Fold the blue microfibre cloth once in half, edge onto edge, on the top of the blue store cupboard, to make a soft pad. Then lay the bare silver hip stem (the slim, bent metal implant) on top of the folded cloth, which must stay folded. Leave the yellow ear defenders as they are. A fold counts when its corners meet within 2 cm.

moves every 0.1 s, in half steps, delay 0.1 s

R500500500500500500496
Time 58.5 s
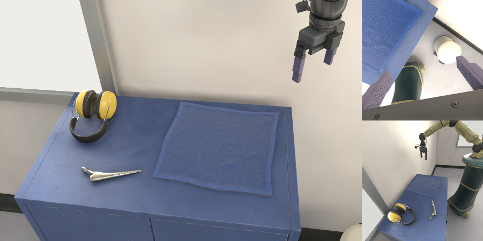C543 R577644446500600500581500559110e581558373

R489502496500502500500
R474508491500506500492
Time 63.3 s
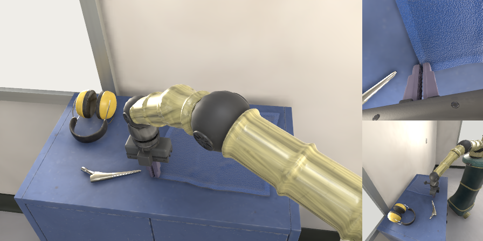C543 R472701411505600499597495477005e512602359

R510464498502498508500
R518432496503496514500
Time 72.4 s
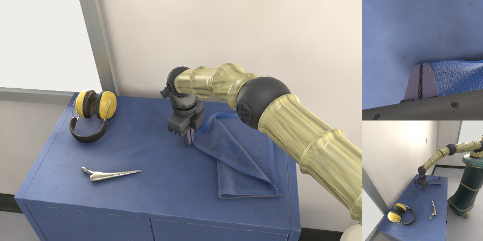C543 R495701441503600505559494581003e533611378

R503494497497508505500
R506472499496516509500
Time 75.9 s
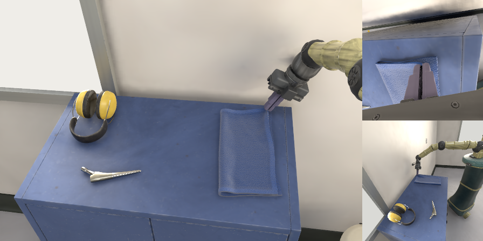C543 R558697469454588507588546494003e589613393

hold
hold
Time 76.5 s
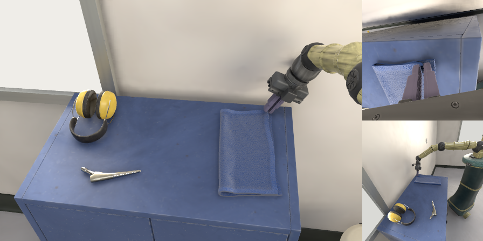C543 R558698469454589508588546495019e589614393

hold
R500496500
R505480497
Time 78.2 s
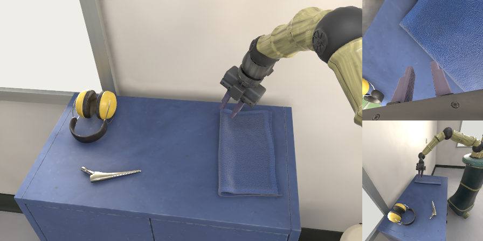C543 R519681448463593508572534439032e558581382

R404502453491520498503
R402500453491520498500
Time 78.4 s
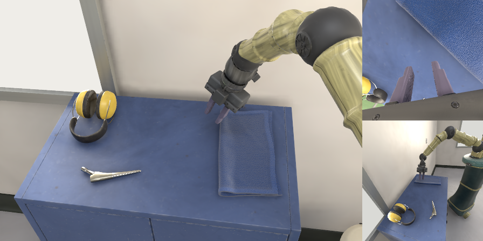C543 R508681443465593508567531433035e550580379

R402500453491520498503
R402500453491520498500
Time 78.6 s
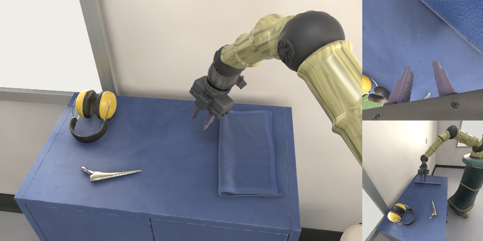C543 R498681438466594507562528427038e542580375

R402500453491522498500
R402500453491522498500
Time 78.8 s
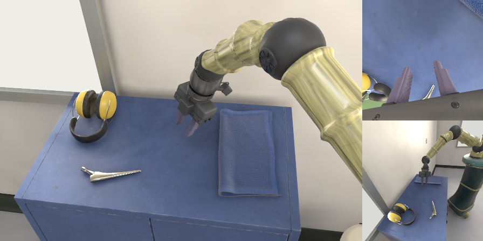C543 R487681433468594507556525421038e534581371

R402502453491520498506
R402502451491520498500
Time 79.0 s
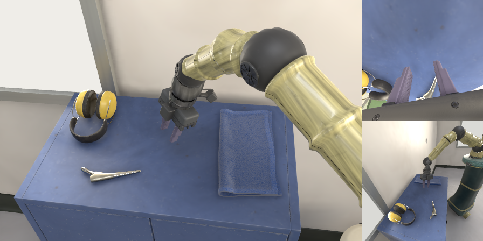C543 R477681428469595506550522416044e526584366

R402502451491520498500
R405502455492520500500
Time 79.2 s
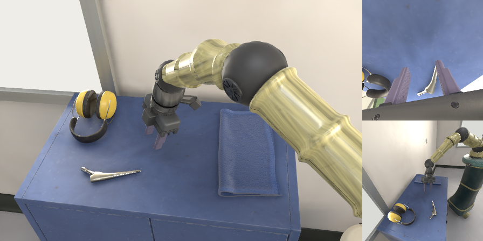C543 R466682422470595505544519412044e520587362

R409508458492520500500
R423514463489524498500
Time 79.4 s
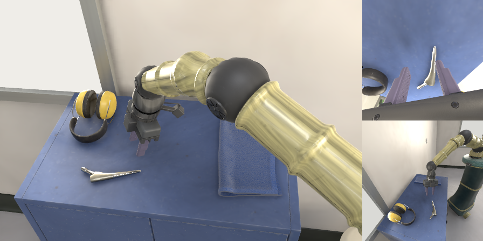C543 R456682417471596504537515409044e514592358

R434518467487528497503
R450518476489528498500
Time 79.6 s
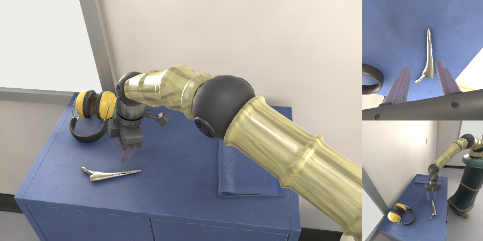C543 R448684413472596503529511405045e510599356

R464516483492522500500
R479510490494512499500
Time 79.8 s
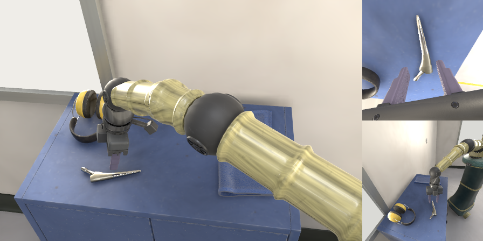C543 R443686411474596502519507402047e508604355

hold
hold
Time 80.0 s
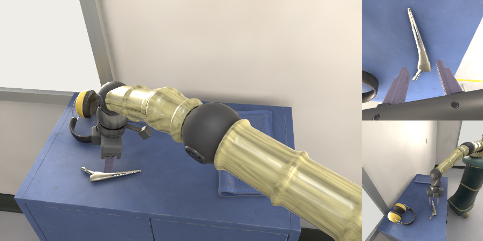C543 R441687410474597501516505401047e508607356

hold
hold
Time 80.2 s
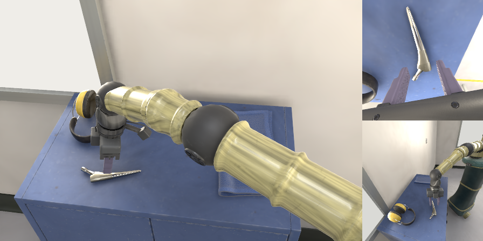C543 R441687410474597501516505401047e508607356

hold
R500514500
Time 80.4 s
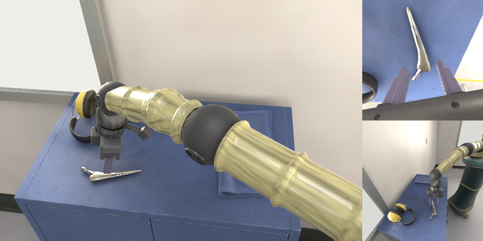C543 R441687410474597501516505401047e508607356

R500530502
R500542502
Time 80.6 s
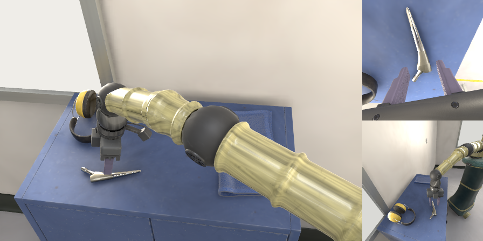C543 R441690410474597500516505401047e508609356

R500542502
R502538500
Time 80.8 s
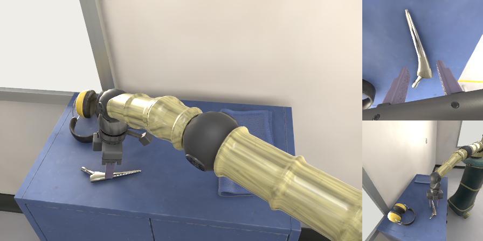C543 R441695410474597500516505401047e508613357

R500532500
R500528500
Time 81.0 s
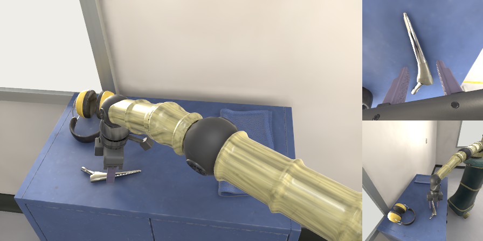C543 R441698410474597500516505401047e508616357

R500526500
R500514500
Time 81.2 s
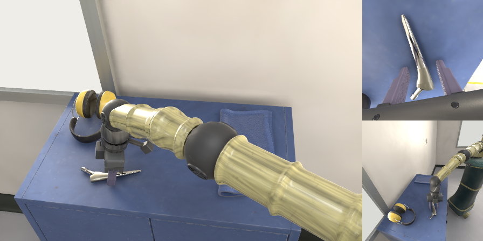C543 R441701410474597500516505401047e509619357

hold
R500506500500500500460
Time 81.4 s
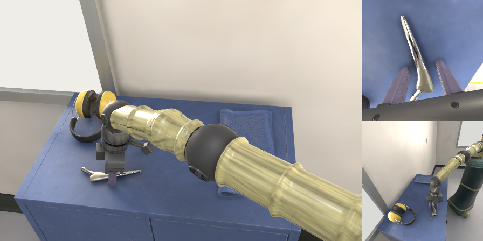C543 R441701410474596500516505401047e509620358

R500506500500500500460
R501506504502502500460
